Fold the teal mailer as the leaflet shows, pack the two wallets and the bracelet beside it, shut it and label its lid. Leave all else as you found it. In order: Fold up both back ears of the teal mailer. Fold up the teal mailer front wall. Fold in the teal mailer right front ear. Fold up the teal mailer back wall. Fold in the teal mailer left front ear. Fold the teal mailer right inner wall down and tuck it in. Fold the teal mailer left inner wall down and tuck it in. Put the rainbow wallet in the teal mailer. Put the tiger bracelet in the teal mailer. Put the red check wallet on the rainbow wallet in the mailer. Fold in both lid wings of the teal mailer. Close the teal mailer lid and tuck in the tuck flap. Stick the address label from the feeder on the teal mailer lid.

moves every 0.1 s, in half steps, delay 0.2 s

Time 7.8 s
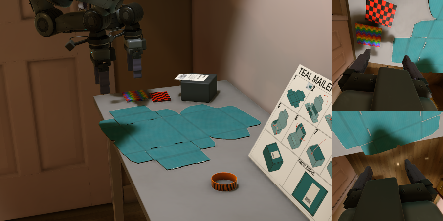C521 R444639661500600500527500404094e432548592 L464649731500600500527500404094e384607771

hold
R500496500 L500496500
R500484500e500484500 L500484500e500484500
R500468500e500466500 L500468500e500466500
R502456499e500456500 L502454499e500456500
R500448500e500454500 L500448500e502456499
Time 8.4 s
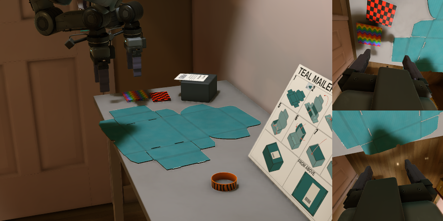C521 R444635661500600500527500404094e432544592 L464645731500600500527500404094e384604771

R498448501e500456500 L500450500e502458499
R500458500e500460500 L500458500e500460500
R500462500e500460500 L500460500e500460500
R500460500e500460500 L500460500e500460500
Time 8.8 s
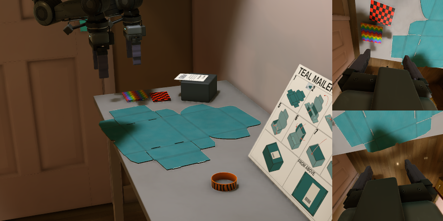C521 R444624661500600500527500404094e432534592 L464634731500600500527500404094e384594771

R502460499e500460500 L500460500e500460500
R500462500e500460500 L500462500e500460500
R500468500e500462500 L500468500e498460501
R500482500e501472502 L500482500e498468501
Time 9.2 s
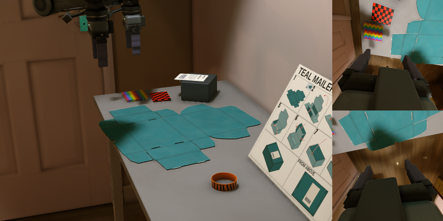C521 R444615661500600500527500404094e432525592 L464626731500600500527500404094e384585771

Re500488500
hold
hold
hold
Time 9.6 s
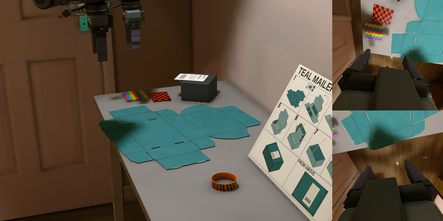C521 R444613661500600500527500404094e432522592 L464624731500600500527500404094e384581771

hold
B500498500
B500491501
B500481501
B501470501
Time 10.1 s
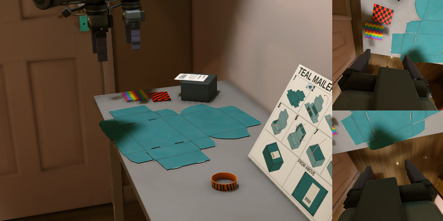C521 R444613661500600500527500404094e433522591 L464623731500600500527500404094e384582770

B501461502
B501453503
B501446503
B502440503
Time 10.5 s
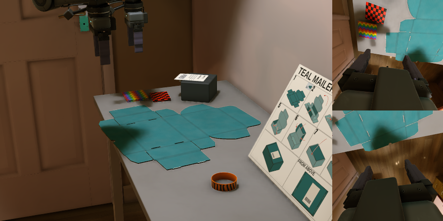C521 R448613647500600500527500404094e438522576 L468623718500600500527500404094e388582754

B502436504
B502434504
B501433504
B501434504
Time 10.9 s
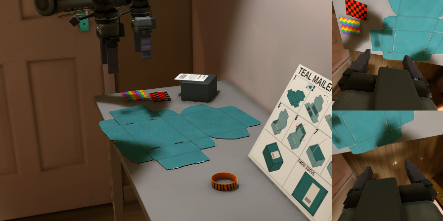C521 R457613623500600500528500404094e448522550 L476623693500600500528500404094e396582728

B502436504
B502440503
B501445503
B501452503
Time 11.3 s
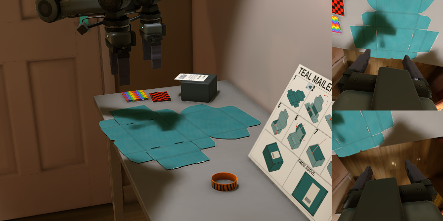C521 R467613596500600500530500404094e458522524 L485623667500600500530500404094e405582702

B501460503
B501468502
B501477501
B500488500
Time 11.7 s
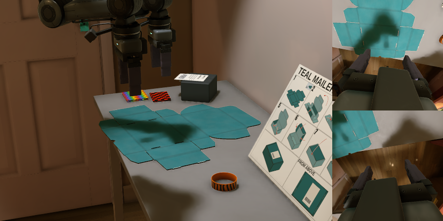C521 R474613578500600500530500405094e465522507 L491623649500600500530500405094e410582684

hold
hold
hold
hold
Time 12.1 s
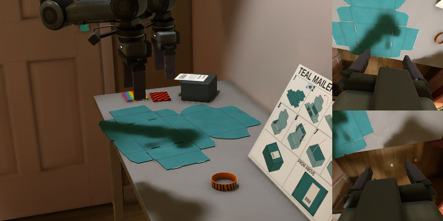C521 R475613573500600500530500405094e466522504 L493623645500600500530500405094e411582681

hold
hold
L501502502
L502510514502500499500
L503528535503498497500
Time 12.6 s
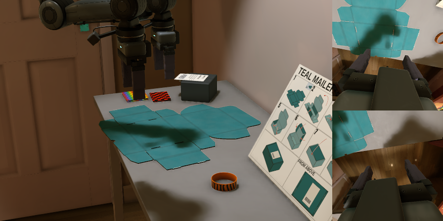C521 R475613574500600500530500405094e466522505 L493623645500600500530500405094e411582681

L503548562505496494500
L498566587506496492500
L491578605507496489500
L481584619505496490500e456510562
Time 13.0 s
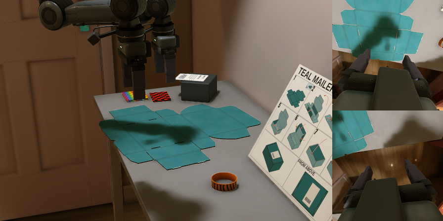C521 R475613573500600500530500405094e466522505 L493631655503600503532502405094e407583689

L467586628502496493500e456506566
L450586641496496495500e447500579
L431576641493496498500e443496581
L427558621490496501500e447490573
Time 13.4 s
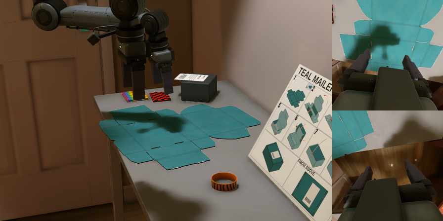C521 R475613573500600500530500405094e466522504 L488649681509599506535502407094e397585704

L421544611489496504500e452486567
L419530597489496505500e458484559
L426518580490496507500e466484551
L441510558492498507500e477486539
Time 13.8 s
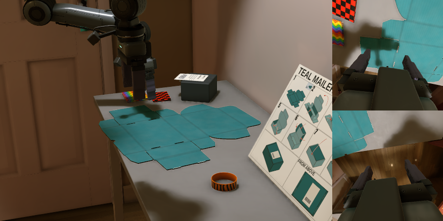C521 R475613573500600500530500405094e466522505 L471661707508600499538496408094e385582719

L460504540494498506500e485490526
L477502520
hold
L500500500
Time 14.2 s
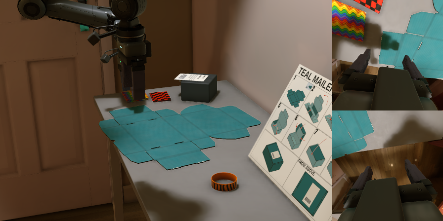C521 R475613573500600500530500405094e466522505 L460663719504600493541492409094e381579725

hold
hold
hold
R508502506501498497500
R522504516503496495500
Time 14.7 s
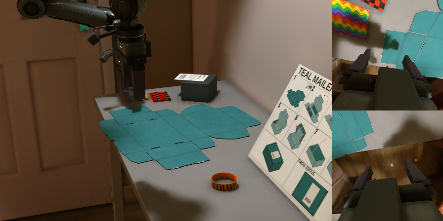C521 R475613573500600500530500405094e466522505 L459663719503600493541492409094e381579725

R539508530506492492500
R556510545508488487500e511534522
R570510558509486482500e513546527
R582510569510486480500e515552533
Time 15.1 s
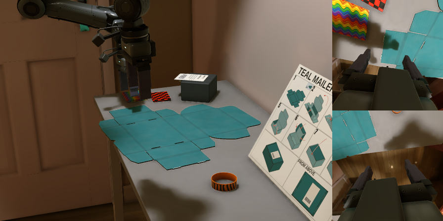C521 R481614578505600503535501406094e468526507 L459663719503600493541492409094e381579725

R593510576510486478500e512562538
R598508580510486478500e508570546
R602506579510490478500e503574549
R602508573510494478500e494578554
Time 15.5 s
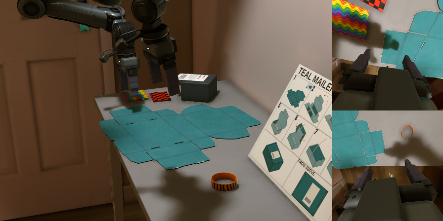C521 R500616594519598512545502411094e471539516 L459663719503600493541492409094e381579725

R596512564506496479500e488580560
R587518550503500484500e479580565
R575528533499504490500e469578568
R559542515497506497500e461576571
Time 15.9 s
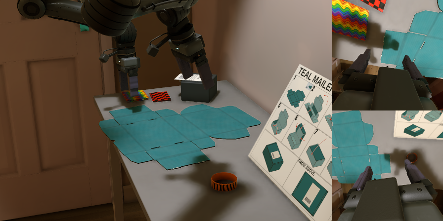C521 R521619609532593518550500413094e469557529 L459663719503600493541492409094e381580725

R538558501495508504500e455570571
R513572489493508511500e450562568
R491580484493508517500e448554567
R471588480492506521500e444546564
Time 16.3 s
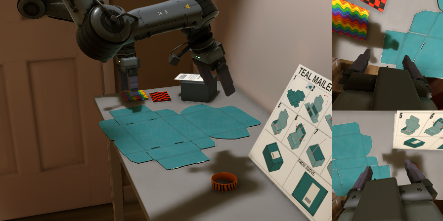C521 R533629612532594514545498411094e460572545 L459663719503600493541492409094e381579725

R452590480493506525500e445538559
R438586482494504527500e449530552
R433576487495502525500e456524545
R437564493498500521500e461518537
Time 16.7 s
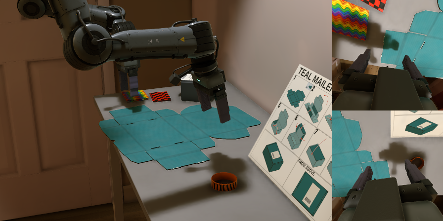C521 R525648608515598509541501409094e448580558 L459663719503600493541492409094e381579725

R444550495500500519500e470512530
R457534497500500515500e479508521
R475518500499500509500e487504512
R490508501
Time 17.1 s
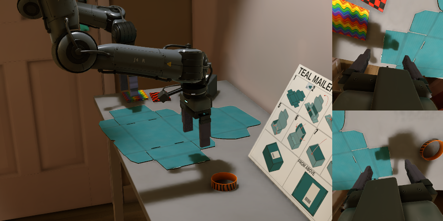C521 R512661606499600507541507409094e441583565 L459663719503600493541492409094e381579725

hold
hold
hold
R500508500502500499460 L500508500498500501460
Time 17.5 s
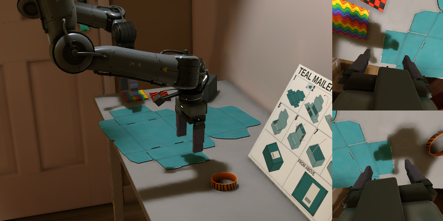C521 R509663606497600507540508409094e441584565 L459663719503600493541492409094e381579725

R499518503502500499460 L499518498498500501460
R498526501500500500460 L501528497500500500460
R500532500500500500460 L499534498
R500534500500500500473 L500534500500500500470
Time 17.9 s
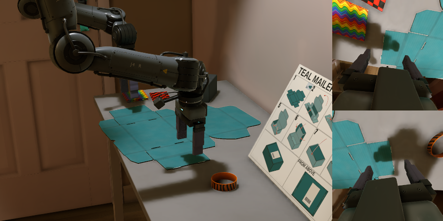C521 R509667606497600507540508409077e442583564 L459667719503600492541492409080e382579725

R500532500 L498532501
R501528502 L500528500
R501524502 L500524500
R499520503 L503520495
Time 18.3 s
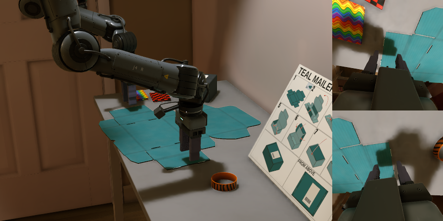C521 R509674606497600507540508409050e444582563 L459674719503600492541492409050e383579725

R497518505 L502518493
R495514506 L504514492
R496510508 L504510492
R497504509 L503504491
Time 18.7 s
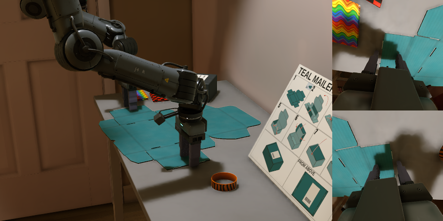C521 R509678607497600507540508409050e445582563 L460678718503600492541492409050e385580725

R495502512 L505504488
R495502516 L506502486
R494500514 L509500482
R497492505503502501500 L517492486497504499500
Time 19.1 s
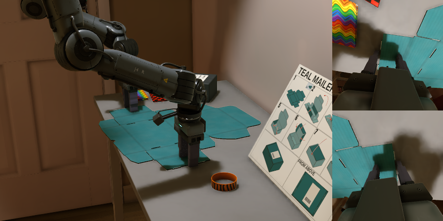C521 R508678609497600507540507409051e445582564 L460678716503600493541493409050e385580724

R497482499503504501500 L526482490497506499500
R499474498502506499500 L534474487497508499500
R497470503502506499500 L535470485497508499500
R496468508503508501500 L537466478497508499500
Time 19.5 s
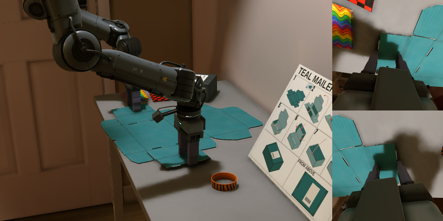C521 R508675608498600506538507408052e443583563 L465675715502600494538493408052e389580723

R496464514503506501500 L542462472496508499500
R494464521503506501500 L543464463495508497500
R491468526504506501500 L544468455495506497500
R488474535504504501500 L533474450
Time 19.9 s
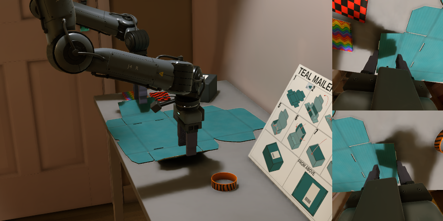C521 R508667609498600506532506406052e439584565 L472667712502600494533494406052e394581721

R486484536 L522482455495504497500
R499504503 L504506492
R511522463 L492524534
R515518447 L486520548
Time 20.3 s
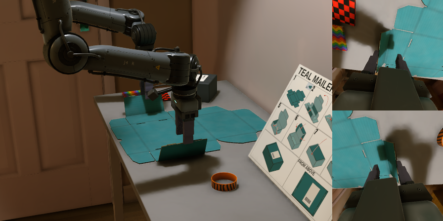C521 R506663613498600507531507405051e437584568 L475663707501600494531494405051e398581718

R514502452 L488504543
R509496470 L491496530
L495498512
hold
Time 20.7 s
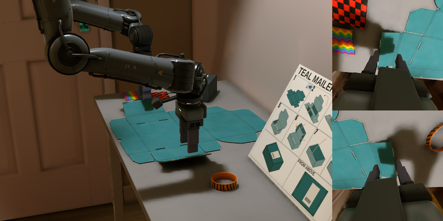C521 R509665604498600508531509405050e438584565 L473665716502600492531492405050e395580723

hold
R522502524 L532500496
R545502549 L564502490
R567500567 L592502486
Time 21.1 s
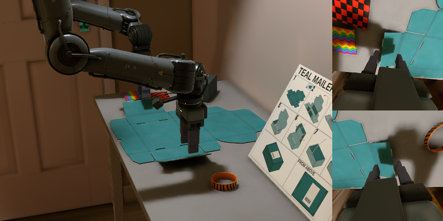C521 R510666605497600508531509405050e440584566 L474666715502600492531492405050e398580722

R567504573 L595506481
R554516571 L583516476
R538526561 L566526475500498500500
R514534544 L536534474
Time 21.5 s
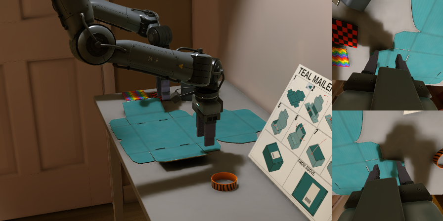C521 R524667621498600508531508405050e456580576 L494667712502600492530492405050e417576719

R499534530 L516534476
R494524514 L502524487
hold
hold
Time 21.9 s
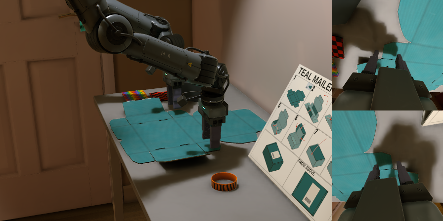C521 R525674628498600508531508405050e462577582 L499674707502600492531492405050e425573715

hold
hold
hold
R501512502 L502512499
R499526504 L504526499
